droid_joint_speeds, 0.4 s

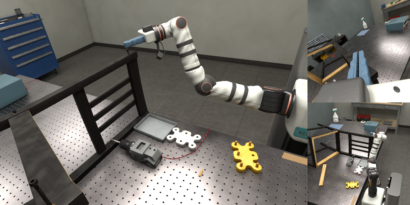R joints 112 65 64 19 -89 -17, 252 -706 369, 75 -64 -14, -66 -74 -13, 3. Torso joints 509. Camera 876 -182 627, -68 -47 -56, -51 86 -10

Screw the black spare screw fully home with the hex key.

[-0.52, -0.42, 0.04, -1.61, 0.35, 0.84, 1.00, 0.000]
